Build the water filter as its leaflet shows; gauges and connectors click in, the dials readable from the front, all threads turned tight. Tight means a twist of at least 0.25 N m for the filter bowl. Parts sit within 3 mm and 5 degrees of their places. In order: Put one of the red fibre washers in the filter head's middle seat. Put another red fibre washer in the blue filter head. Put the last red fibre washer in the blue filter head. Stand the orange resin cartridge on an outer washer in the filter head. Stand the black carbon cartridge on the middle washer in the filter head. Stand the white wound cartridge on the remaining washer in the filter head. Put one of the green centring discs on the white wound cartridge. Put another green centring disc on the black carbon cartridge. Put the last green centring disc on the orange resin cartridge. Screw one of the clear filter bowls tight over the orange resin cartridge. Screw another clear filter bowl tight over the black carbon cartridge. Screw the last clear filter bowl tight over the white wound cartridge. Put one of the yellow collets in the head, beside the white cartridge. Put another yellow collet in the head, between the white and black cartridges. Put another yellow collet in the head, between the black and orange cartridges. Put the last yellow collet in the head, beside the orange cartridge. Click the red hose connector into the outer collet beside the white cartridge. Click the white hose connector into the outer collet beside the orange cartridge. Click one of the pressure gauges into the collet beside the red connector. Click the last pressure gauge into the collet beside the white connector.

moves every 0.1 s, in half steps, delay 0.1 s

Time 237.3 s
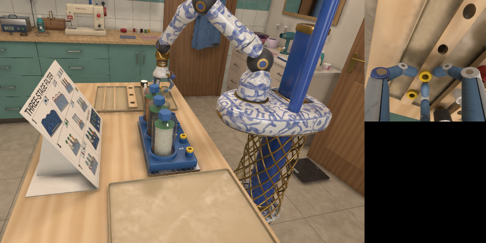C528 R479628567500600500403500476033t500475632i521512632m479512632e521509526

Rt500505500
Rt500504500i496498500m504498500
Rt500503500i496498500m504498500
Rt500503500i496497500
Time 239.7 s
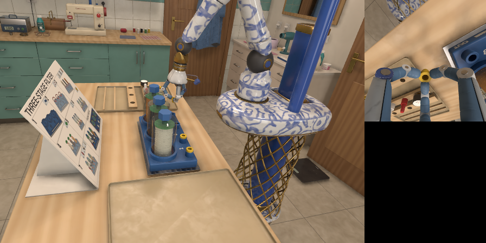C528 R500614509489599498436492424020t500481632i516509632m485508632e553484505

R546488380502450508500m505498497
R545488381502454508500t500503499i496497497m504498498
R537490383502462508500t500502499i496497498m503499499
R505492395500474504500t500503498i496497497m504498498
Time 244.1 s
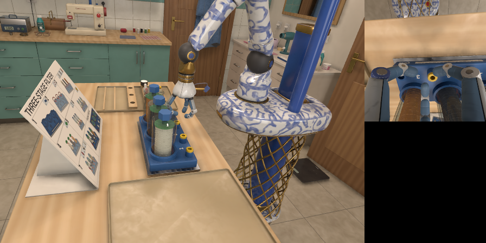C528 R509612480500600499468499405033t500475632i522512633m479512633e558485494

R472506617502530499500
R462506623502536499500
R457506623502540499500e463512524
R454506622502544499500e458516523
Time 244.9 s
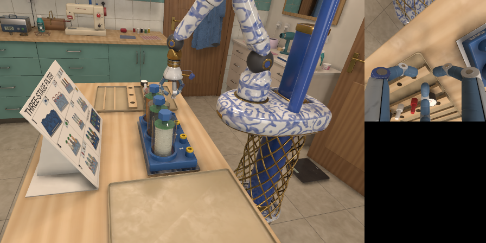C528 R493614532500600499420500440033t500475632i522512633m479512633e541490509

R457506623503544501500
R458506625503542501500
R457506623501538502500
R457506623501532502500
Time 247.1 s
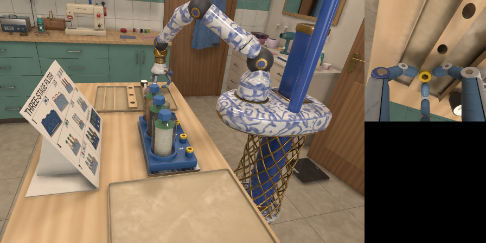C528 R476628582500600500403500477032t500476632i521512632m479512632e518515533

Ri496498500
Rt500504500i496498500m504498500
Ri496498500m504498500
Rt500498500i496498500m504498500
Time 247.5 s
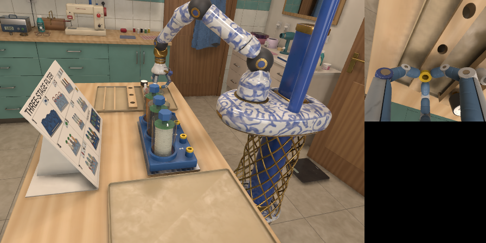C528 R476628582500600500403500477022t500481632i517510632m484510632e518515533

Rt500499500i499500500m500499500
Rt500502498i497498498m502499498
Rt500505497i495497496m505497496
hold
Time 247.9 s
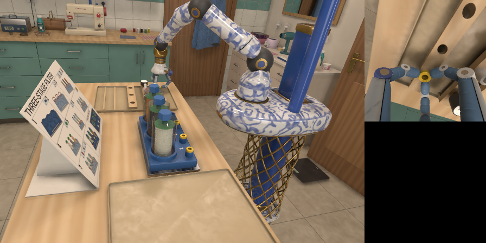C528 R476628582500600500403500477020t500480631i516509632m485508631e518515533

R500498500t500504499i494497497m506497497
R500490500
R500482500t500502500i496498499m503499499
R500476500
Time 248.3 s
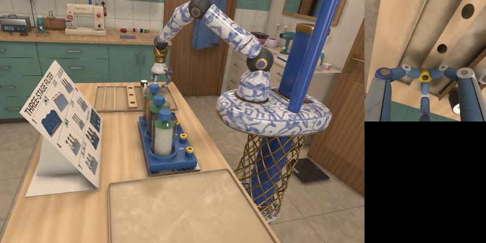C528 R476626582500600500403500477020t500481632i515509632m485508632e519514533

R502470499
R503456489498496501500
R506446474499492503500
R515458440499488503500
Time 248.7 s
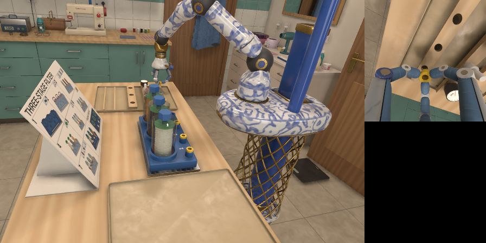C528 R476617579499600500403499474020t500481632i516509632m485508632e523508530

R523478408499486503500
R528490387498484505500t500503498i495497497m504498498
R530492379498482505500t500504498i494497496m505498497e547452443
R530492379498478505500e548458445
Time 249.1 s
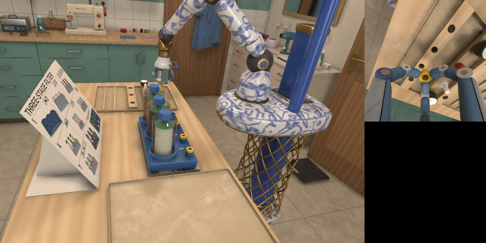C528 R481614557495600499407495463020t500481632i515509632m485508632e532496519

R530492382498478505500i495497497
R528492383498478505500t500503499i496498498m504499498
R530492382498478505500t500503498i495497497
R530494382498478505500i496498497
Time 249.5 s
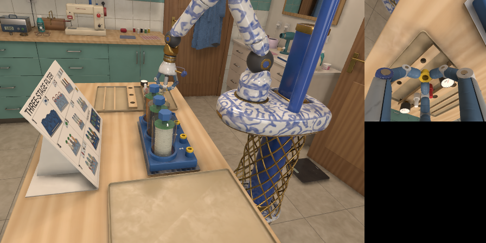C528 R487612531490599498415490448020t500481632i515509632m485509632e543489510

R530494382499480507500t500502499i496498498
R530492382501480506500
R530492382500480504500i495497497m504498498
R529494389500482504500i496498498
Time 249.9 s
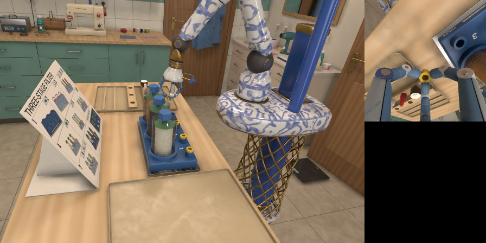C528 R494611505485599497424487436020t500481632i515509632m485509632e553485502

R526498400500486504500e529496462
R518512429499490503500e510504467
R509522459498494501500
R503518485
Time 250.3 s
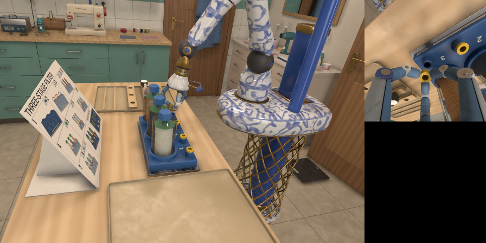C528 R497613489483599496430486430020t500481632i515509632m485509632e556485495

hold
R500500500
hold
Rm503499499
R501504502
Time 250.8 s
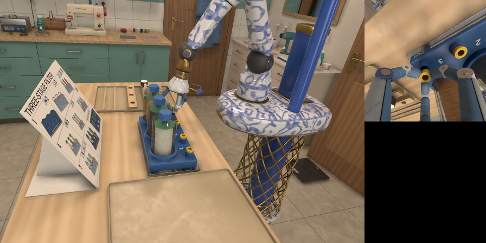C528 R498614489483599496430485430020t500481632i515509632m485509632e555485495

R501508502
R500510500502500499500
R501508502
R504504503
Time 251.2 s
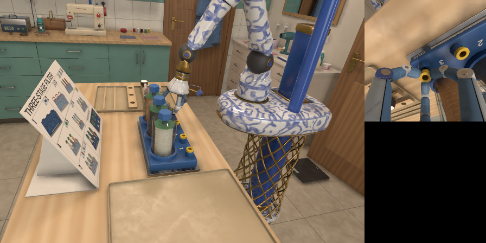C528 R498615489484599496430486430020t500481632i515509632m485509632e554486495

R503502501502500495500
R500504500503500489500
R496508500503500485500
R496508500504500482500
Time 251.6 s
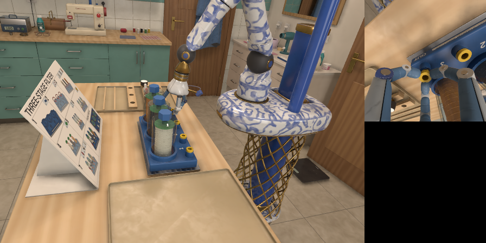C528 R498616489489599498430491430020t500481632i515510632m485509632e552488493

R496506500505500484500
R497504499504500486500
R497504499502500492500
Rm504499498
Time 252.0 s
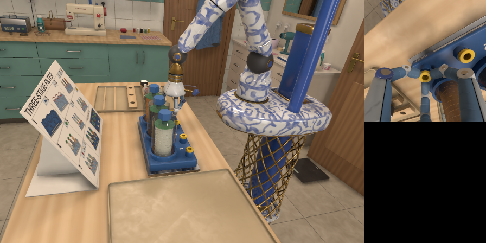C528 R498618489500600501429501430020t500481632i515510632m485509632e548491490

hold
hold
Rt500501499i497498498m503499498
Rt500501500i499500500m501500500
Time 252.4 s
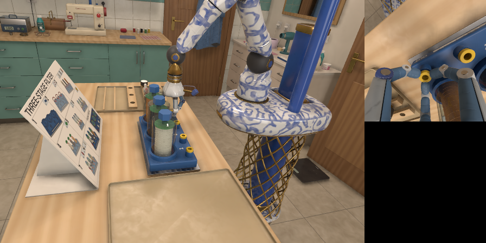C528 R497618489501600501429501430020t500481632i515509632m485509632e548491490

Rt500499500i501500500m499500500
Rt500498500i501501500m498501500
Rt500497500i502501500m498501500
Rt500497500i502501500m498502500
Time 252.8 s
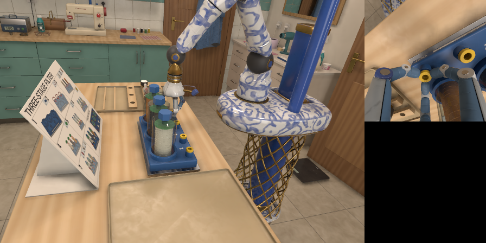C528 R497618489501600501429501430023t500479632i517510632m484509632e548491490

Rt500496500i504502500m495503500
Ri504502500
hold
hold
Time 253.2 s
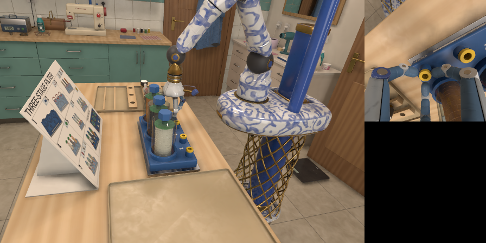C528 R497618489501600501429501430032t500475632i520512632m479512632e548491490

R501492502
R498474505500496500500
R491460516500492500500
R472464545500484500500
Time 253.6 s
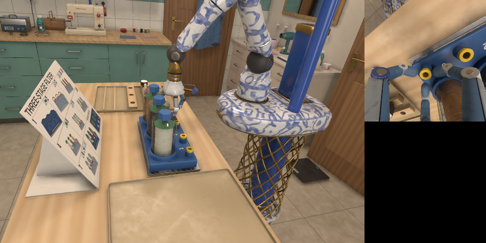C528 R497614490500600501431501428034t500475632i521513633m478513632e550489492

R454478575500476500500
R439490594500470500500
R434496606500468500500e450518538
R435498608500468500500
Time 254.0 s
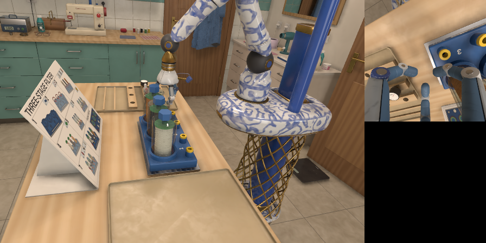C528 R487610506500600500445500416034t500475632i521513633m478513632e543491500

R433496608500466500500
R433496608501466502500
R434498606501468502500
R438498599501470502500
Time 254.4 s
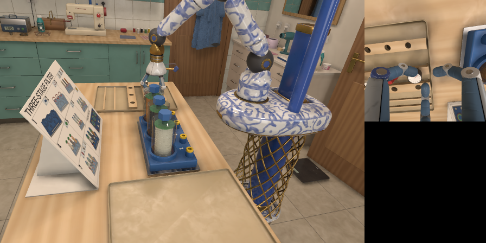C528 R473610530501600500467500405034t500475632i521513633m478513632e532497512

R445504588499474503500
R464516560499484503500
R481524533501492502500
R491516509501496502500
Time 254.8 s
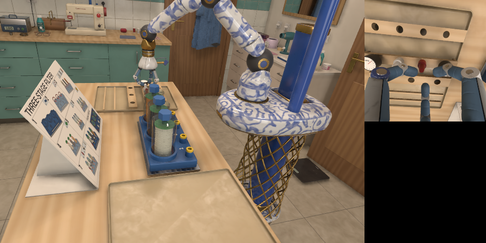C528 R463612546501600499483499401034t500475632i521513633m478513632e525504521

hold
hold
R501510497
R500524496
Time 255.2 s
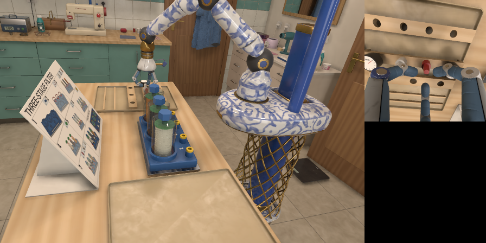C528 R462613547500600500484500401034t500475632i521513633m478513632e524504521

R500538496
R501548497e481524494
R500544500
R500532500
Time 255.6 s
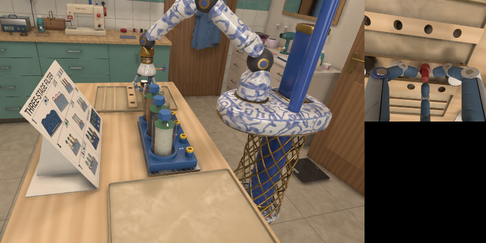C528 R462622546500600500484500401034t500475632i521513633m478513632e521509521

R500516500
hold
hold
R500500500
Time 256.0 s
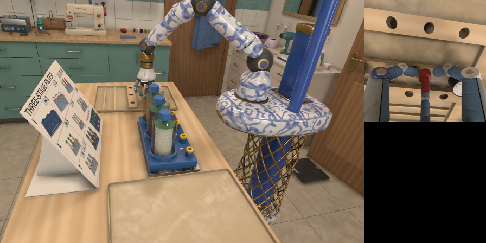C528 R462625546500600500484500401034t500475632i521513633m478513632e520510521

Rt500504500i498498500m502499500
Rt500506500i493496500m507496500
Ri491495500m509495500
Rt500504500i496498500m504497500
Rt500500501m504497500
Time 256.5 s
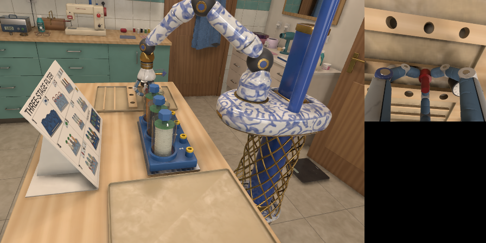C528 R462625546500600500484500401021t500480632i516509633m484509633e520510521

Rt500502498i494496496m505497496
Rt500506495i489493492m510495492
Rt500508494i487492491m511494491
R500496500m510495493
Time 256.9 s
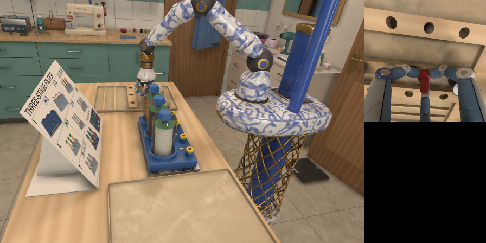C528 R462625546500600500484500401019t500481631i515508632m486508631e520510521

R500482500t500507496
R500466500
R502448499
R508438493
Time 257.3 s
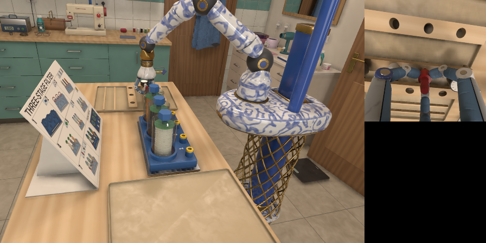C528 R462620546500600500484500401018t500481631i515508632m486508631e523506521

R529440469
R553448442t500508495i487492491m512494492
R571466421500496500500i488493492m511494493
R580484412500494500500t500509495i486492490m513493492
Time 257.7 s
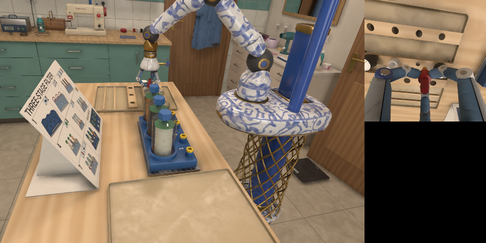C528 R470608537499600500484500401018t500481631i515508632m486508631e534495515

R582496408498490501500t500510494i485491488m514492490
R582498408499488503500t500511493i484490487m515492489
R584496407499488503500e567464468
R586496406499488503500
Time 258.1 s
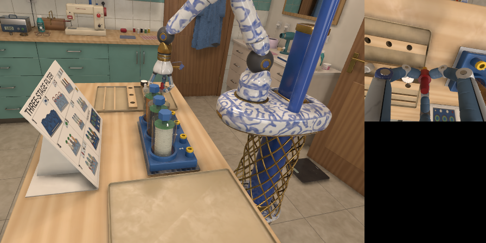C528 R487607518496600500492500400018t500481631i515508632m486508631e549486508

R583498405499486503500
R580498407499486503500
R567496400499486503500t500509494i486491489m513493490
R553496392497484504500t500511493i484490487m515492489
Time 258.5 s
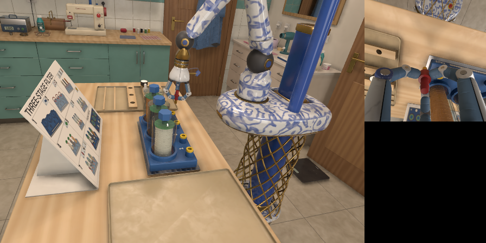C528 R504606497493600499501499400018t500481631i515508632m486508631e562481504

R542496384497484504500
R537496383499486503500
R532496383499486503500
R531498381497486504500
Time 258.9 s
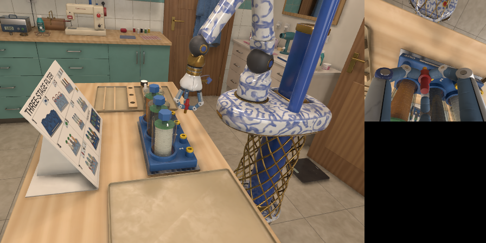C528 R513606473490600498512500401018t500481631i515508632m486508631e566481497

R531496381497486504500
R531496381499488503500e515516447
R531496381499490503500
R524496385497490504500
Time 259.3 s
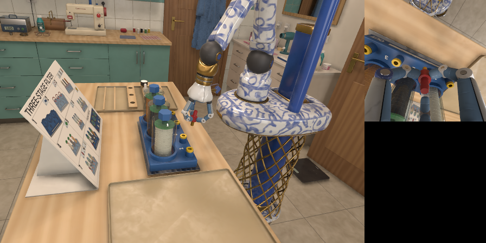C528 R520605447488599498522500402018t500481631i515508632m486508631e569484486

R495498398t500509494i486490489m513493491
R465502414498498501500t500511493i484489487m515492489
R461514444
R473524471
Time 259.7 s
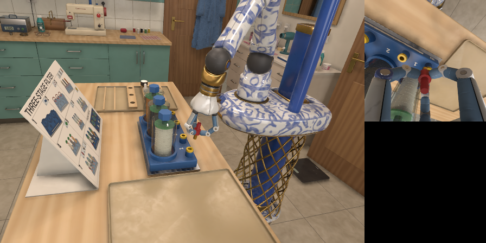C528 R518605426487599497525500403018t500481631i515508632m486508631e565491475

R487516489
Rt500509494i486490489m513493491
R498500501t500507496i489492492m510495494
R499500503
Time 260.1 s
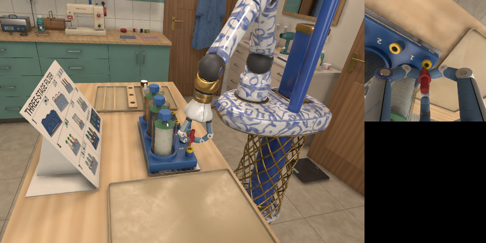C528 R515608424487599496525500403018t500481631i515508632m486508631e564493473

hold
hold
R502502499
R504506498
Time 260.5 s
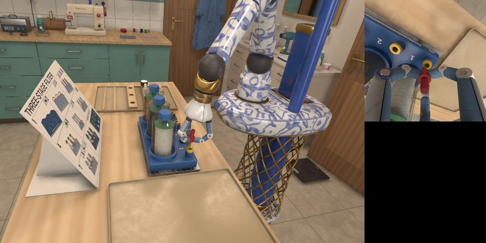C528 R515608424487599496525500403018t500481631i515508632m486508632e564493473

R505508497
R504508498
R502508499
R503506501
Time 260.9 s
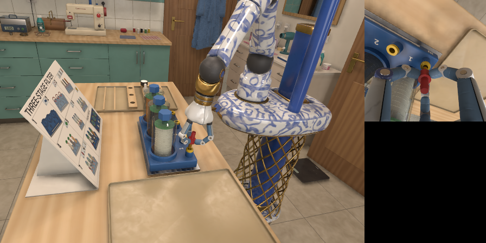C528 R516610423487599496525500403018t500481631i515508632m486508632e563493472

R505502502
R503500501502500495500
R497502499505500488500
R493506499505500484500
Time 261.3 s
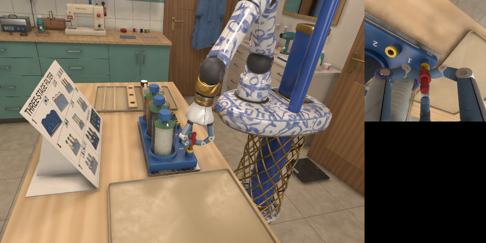C528 R516611423491600498525500403018t500481631i515508632m486508631e562494472

R493506499504500482500
R495504498503498485500
hold
hold
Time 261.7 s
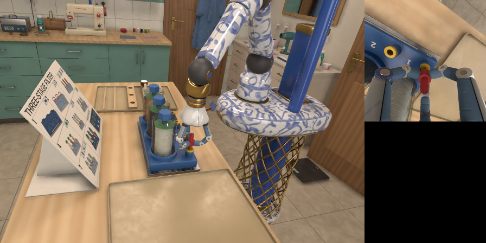C528 R516612423501600500526500403018t500481631i515508632m486508632e556497471

hold
hold
R500508500
R500518500
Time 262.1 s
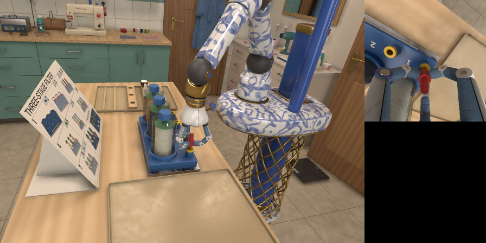C528 R516612423500600500526500403018t500481631i515508632m486508631e556497471

R500522500t500508495i489491491
R500526500t500509495i487490490m512494492
R501522502t500510494i485489488m513493491
R501524502t500511494m514492491
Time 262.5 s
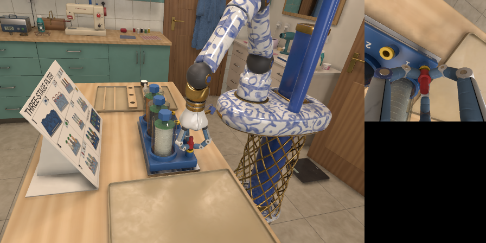C528 R516615423500600500526500403019t500481631i515507631m486508631e555499470

R501524502i483492488m515492489
R501516502
R501500502
R501492502
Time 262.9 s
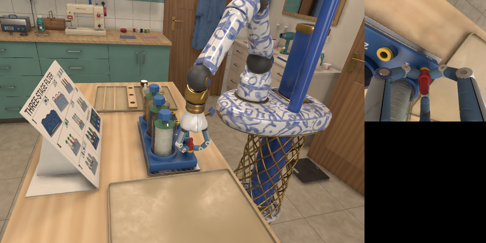C528 R516616423500600500526500403018t500481631i515508631m486508631e555499470

R501490502
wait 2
R500492500t500508495i487492491m512493491
R500490500t500503498i495497497m505497497
Rt500499500i500501500m499500500
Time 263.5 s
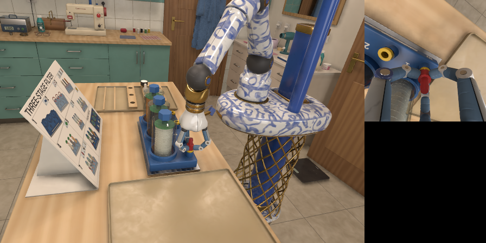C528 R516616423501600500526500403018t500481631i515508632m486508632e555499470

R501486502i501501500m499501500
R501470502t500498499i501501499m498501499
R501456502t500498499i502501499m498501499
R503444505t500495500i505503500m495503500
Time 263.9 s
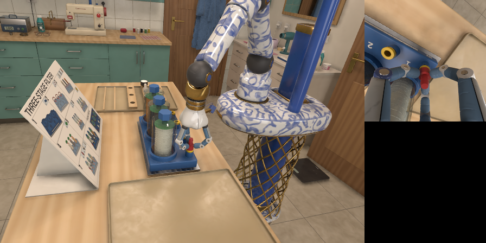C528 R516611423500600500526500403022t500479631i516509632m484509632e557496472

R511440512t500497501i505503500m495503501
R530458538t500498501m496503501
R543484568502502499500i502501500e537460544
R525500593502510499500
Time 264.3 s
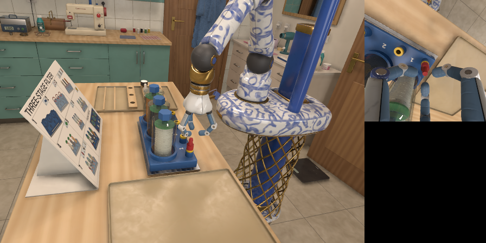C528 R520601429500600500526500403032t500475632i521512632m479512632e563489481

R497506608502516499500
R477508617502520499500
R470506621502524499500
R468506622502526499500
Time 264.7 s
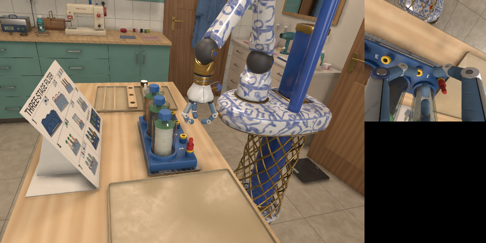C528 R519602452500600500514500401033t500475632i521512632m479512632e565483492

R468508617502528499500
R468508617502530499500
R467506620501530502500
R464506619501532502500
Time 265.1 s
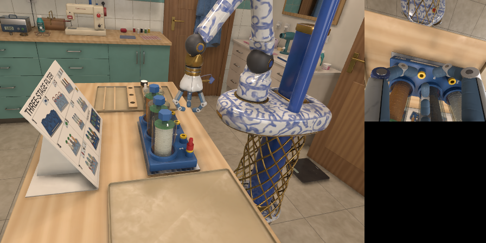C528 R512604478501600499492500400033t500475632i521512632m479512632e563481501

R460506615502534499500
R446506611502534499500e465510510
R433506604503532501500
R427506601503532501500
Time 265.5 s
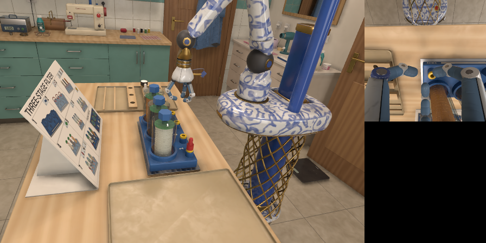C528 R502605502500600499468499405033t500475632i521512632m479512632e556483505

R424508600503532501500
R424506600501532502500
R424506600501530502500
R426506599501528502500
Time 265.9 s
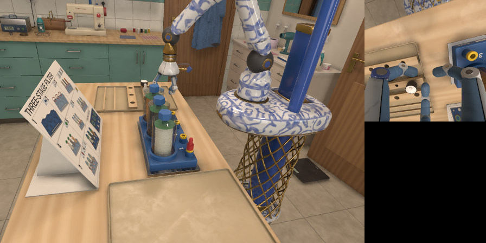C528 R486607524501600499447500415033t500475632i521512632m479512632e542489509

R426506599501524502500
R426506599501522502500
R426506599501520502500
R429508595501514502500e444556539
